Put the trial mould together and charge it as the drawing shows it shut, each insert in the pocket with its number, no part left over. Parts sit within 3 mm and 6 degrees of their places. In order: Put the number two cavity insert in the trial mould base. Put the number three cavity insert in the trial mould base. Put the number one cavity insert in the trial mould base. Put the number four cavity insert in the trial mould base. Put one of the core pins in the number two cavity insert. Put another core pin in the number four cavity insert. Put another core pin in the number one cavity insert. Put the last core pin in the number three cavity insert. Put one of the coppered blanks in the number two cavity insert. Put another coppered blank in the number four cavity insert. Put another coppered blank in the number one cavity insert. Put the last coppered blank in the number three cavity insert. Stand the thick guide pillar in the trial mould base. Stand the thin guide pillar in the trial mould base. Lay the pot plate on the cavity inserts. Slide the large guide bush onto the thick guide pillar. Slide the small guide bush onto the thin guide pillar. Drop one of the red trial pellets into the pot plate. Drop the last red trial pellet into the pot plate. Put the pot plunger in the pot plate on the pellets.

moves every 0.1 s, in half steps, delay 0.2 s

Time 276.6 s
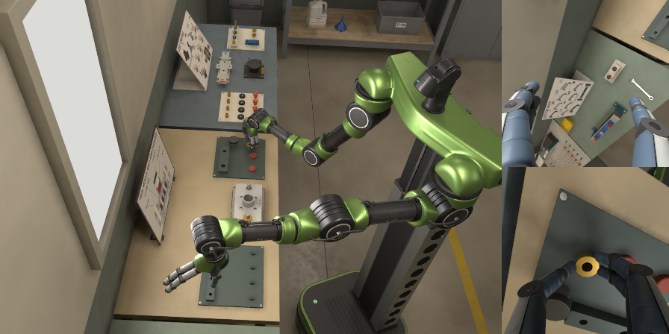C547 R515919679500600500547500412026t500479645i512522646m488523647e586855603 L471803417453587486581549532126t500575645i512426647m488426647e566758443

R500430436500488500500t500511496
R499432405500482500500t500513495i500490497m500488496
R499444380498476499500t500514495i500489497m500487496
R499454368498474499500t500515495
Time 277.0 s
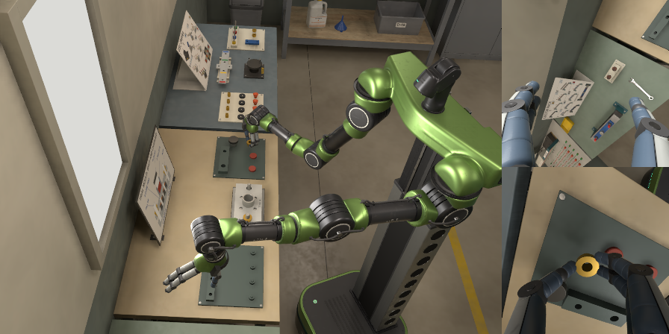C547 R515911675500600500550500413026t500479645i512522646m488523647e588857600 L471803417453587486581549532126t500575645i512426647m488426647e566758443

R499464364498472499500
R498470361498470499500m500486496
R498474361498468499500
R499478359496466500500
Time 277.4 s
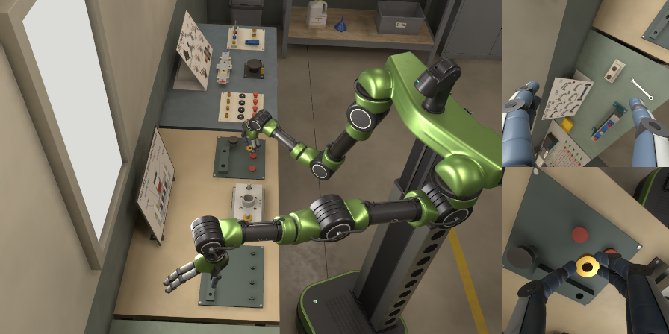C547 R514902651500600500564500423025t500480645i512521647m488523647e596862587 L471803417453587486581549532126t500575645i512426647m488426647e566758443

R499482359496466500500
R499484359496464500500
R500488362497462501500
R501492372497464501500
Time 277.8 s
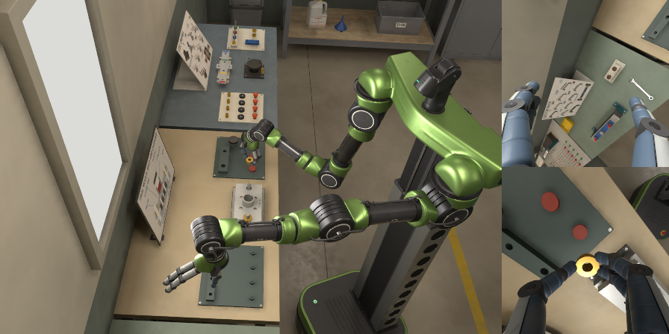C547 R514899630501600499576499435025t500480645i512521647m488523647e602864581 L471803417453587486581549532126t500575645i512426647m488426647e566758443

R502498395497470501500
R502500423498478499500
R501504453498486499500
R501504473498492499500
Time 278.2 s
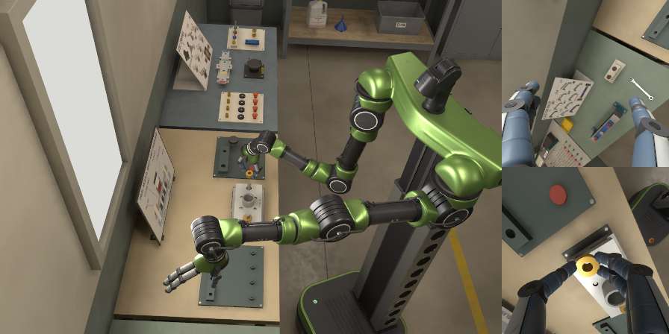C547 R514897607501600499588499453025t500480645i512521647m488523647e609865575 L471803416453587486581549532126t500575645i512426647m488426647e566758443

R501504487
R503502495497498501500
hold
hold
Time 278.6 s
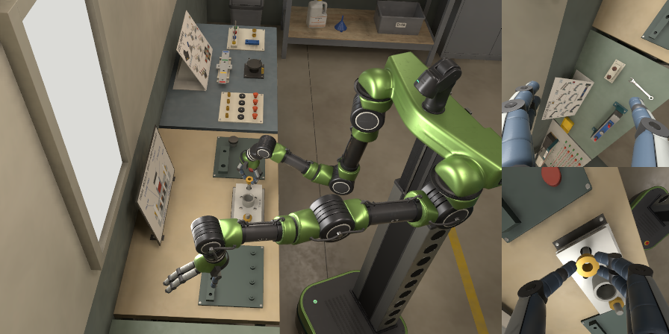C547 R514898602502600498590498457025t500480645i512521647m488523647e610865575 L471803417453587486581549532126t500575645i512426647m488426647e566758443

hold
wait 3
R501498498501500498500
R501502498t500514495i500488496m500486495
R500504500502500497500
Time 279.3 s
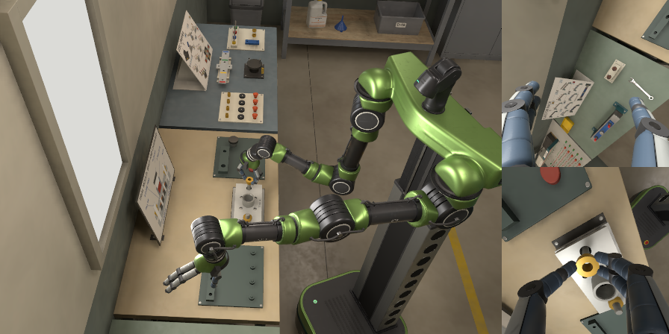C547 R514898602501600497591498458025t500480645i512521647m488523647e610865575 L471803417453587486581549532126t500575645i512426647m488426647e566758443

R502504501501500498500
R502504501
R503504499
R503506499
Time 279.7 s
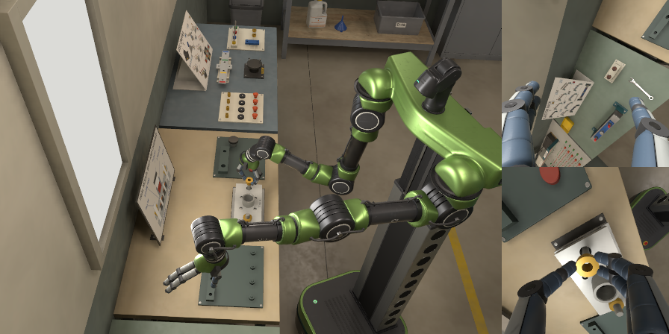C547 R514899602503600498591497458025t500480645i512521646m488522647e609865575 L471803417453587486581549532126t500575645i512426647m488426647e566758443

R503508499
R503510499
R503510499
R503510499
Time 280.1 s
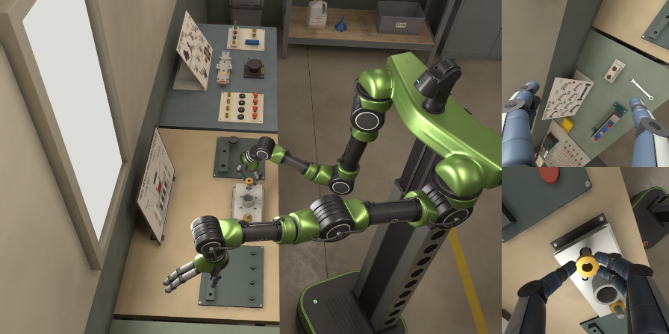C547 R514901602503600498591497458025t500480645i512521646m488522647e610865575 L471803417453587486581549532126t500575645i512426647m488426647e566758443

R502510501
R502510501
R502510501
R503510499
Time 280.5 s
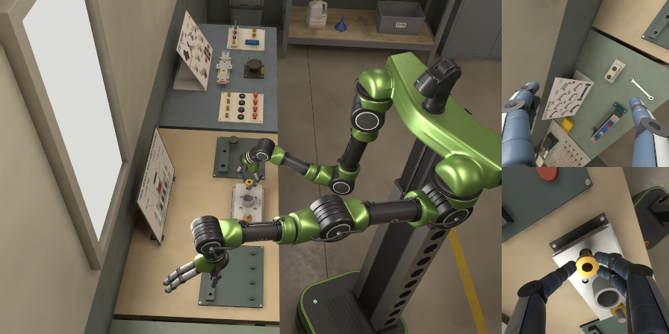C547 R514903602503600498591497458025t500480645i512521646m488522647e610865575 L471803417453587486581549532126t500575645i512426647m488426647e566758443

R503510499
R503510499
R502510501
R502510501500502500500
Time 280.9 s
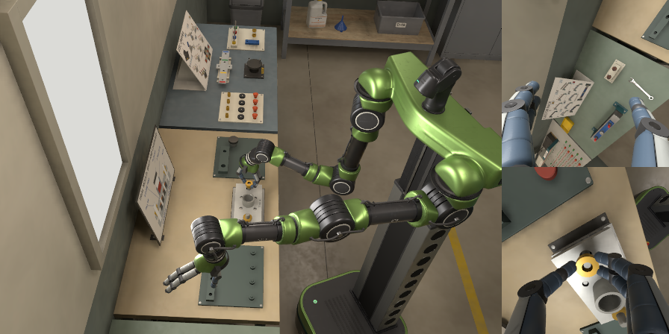C547 R514905602503600498591496458025t500480645i512521646m488522647e610865575 L471803417453587486581549532126t500575645i512426647m488426647e566758443

R503508499500508500500
R503504499500516500500
R503502499500526500500
R503500502502534501500
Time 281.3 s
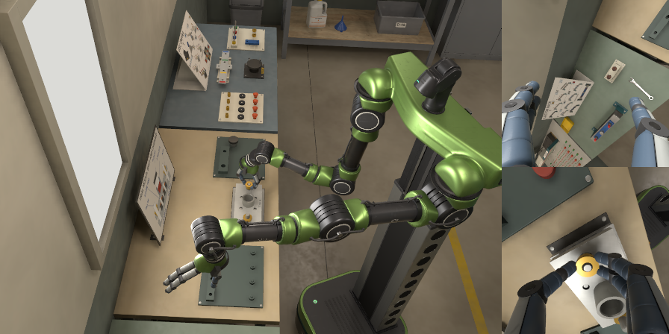C547 R514907602503600498590496456025t500480645i512521646m488522647e611865575 L471803417453587486581549532126t500575645i512426647m488426647e566758443

R503500499502536501500
R503502499502536501500
R503502499500532500500
R503504499500526500500
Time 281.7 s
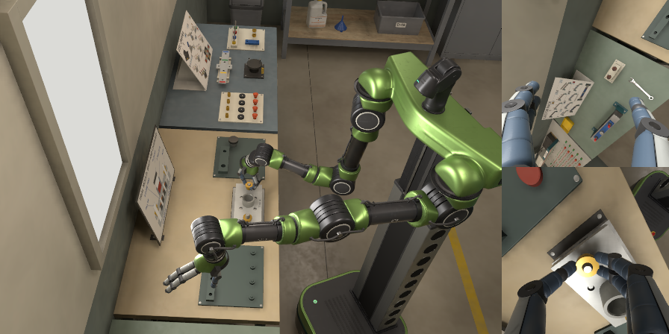C547 R514908602502600498580497440025t500480645i512521646m488522647e610865575 L471803417453587486581549532126t500575645i512426647m488426647e566758443

R503504499500518500500
R503506499500512500500
R503506502
R503506499
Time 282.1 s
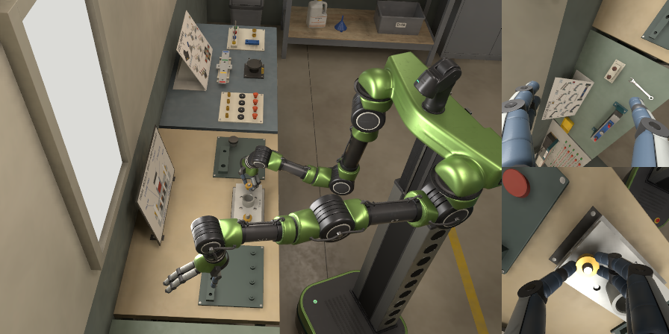C547 R514909602502600497570497429025t500480645i512521646m488522647e609865575 L471803417453587486581549532126t500575645i512426647m488426647e566758443

hold
R503500499
Rt500513496m500486495
hold
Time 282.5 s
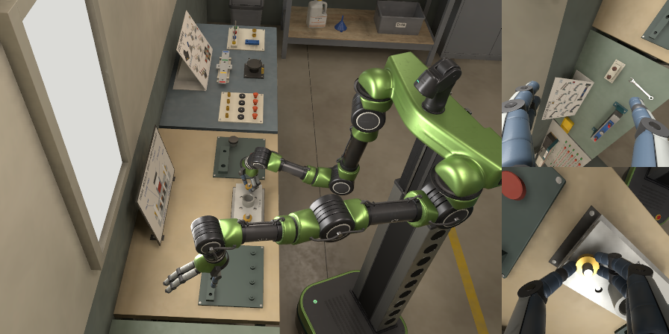C547 R514910602502600497568497427025t500480645i512521646m488522647e609865575 L471803417453587486581549532126t500575645i512426647m488426647e566758443

hold
Rt500507498i500494498m500493498
Rt500500499i500501500m500501500
Rt500499499i500502500m500502500
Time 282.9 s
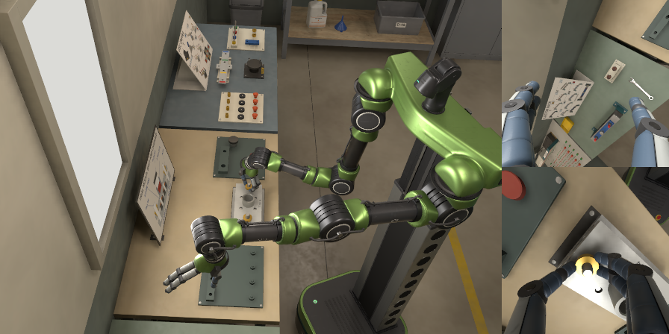C547 R514910602502600497568497427025t500479646i512521646m488522646e609865575 L471803417453587486581549532126t500575645i512426647m488426647e566758443

Rt500498499i500503500m500503500
Rt500497500i500504500m500504500
hold
Rt500496500i500502500m500501500
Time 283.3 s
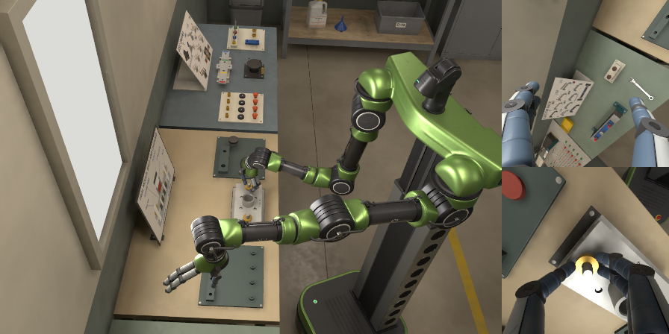C547 R514910602502600497568497427029t500477645i512523646m488524647e609865575 L471803417453587486581549532126t500575645i512426647m488426647e566758443

Rt500497500
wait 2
R503496499t500497500i500503500m500503500
R502488501
R503468504i500503500
R504450509
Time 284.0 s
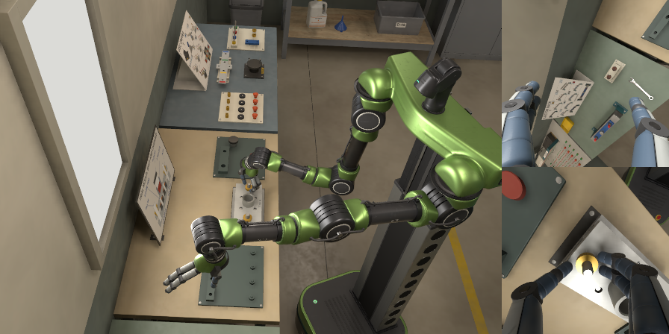C547 R514910602502600497568497427039t500471645i512527646m488528647e609865575 L471803417453587486581549532126t500575645i512426647m488426647e566758443

R505446524499502502500
R508452543500504500500
R511464570502506501500
R513472595503506502500
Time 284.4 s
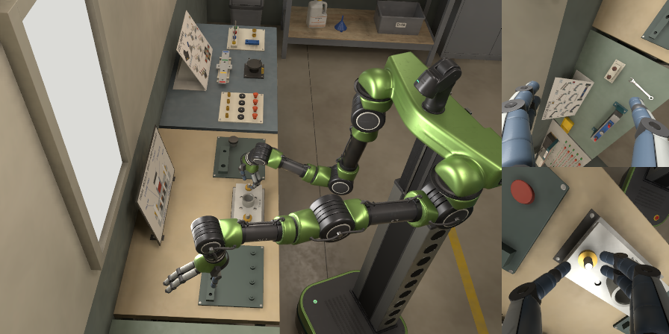C547 R514902604501600497568497427042t500470645i512529646m488530647e608865575 L471803417453587486581549532126t500575645i512426647m488426647e566758443

R516488610503508502500
R517504617503508502500
R517528613
R514550605503506502500
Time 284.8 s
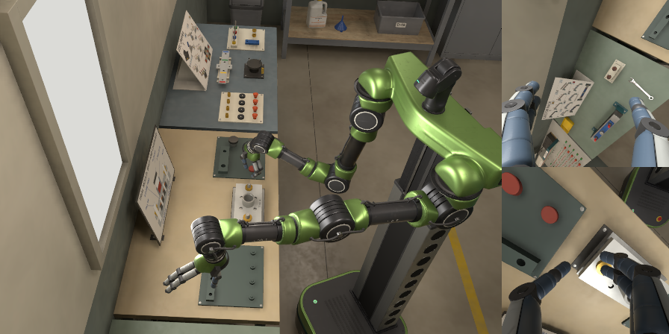C547 R516898618501600498566498425043t500470645i512529646m488530647e606865577 L471803417453587486581549532126t500575645i512426647m488426647e566758443

R512566585
R509572565503506502500
R509564542
R506550522
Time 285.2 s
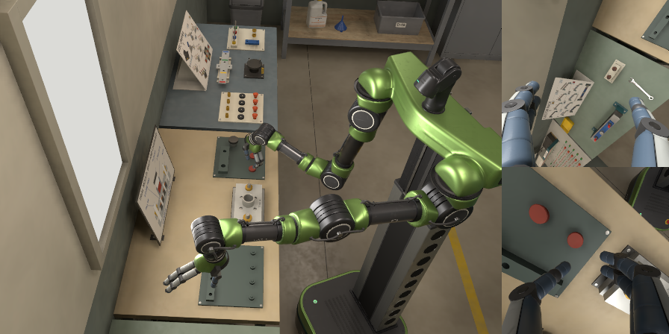C547 R517906636500600499563499422043t500470645i512529646m488530647e603864581 L471803417453587486581549532126t500575645i512426647m488426647e566758443

R504532509
R503520502
R503510499
hold
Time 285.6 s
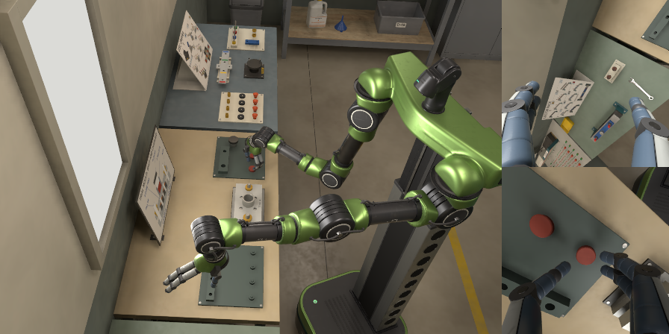C547 R518915642500600500562500421043t500470645i512529646m488530647e603864582 L471803417453587486581549532126t500575645i512426647m488426647e566758443

hold
hold
hold
hold
hold
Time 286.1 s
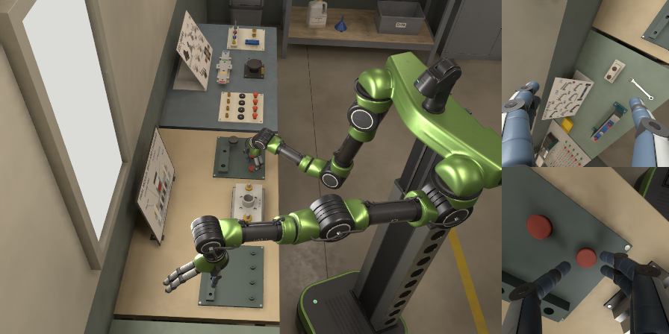C547 R518917642500600500562500421043t500470645i512529646m488530647e603864582 L471803417453587486581549532126t500575645i512426647m488426647e566758443

R503510499
R504520500
R504526500
R503524499500500500500
R503518499
R501512498
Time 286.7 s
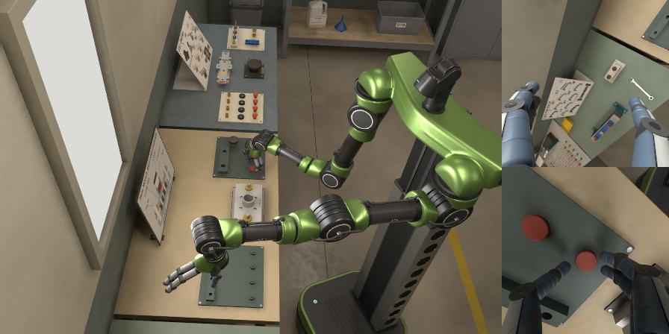C547 R518920642500600500562500421043t500470645i512529646m488530647e603864582 L471803417453587486581549532126t500575645i512426647m488426647e566758443

hold
R503502499
hold
hold
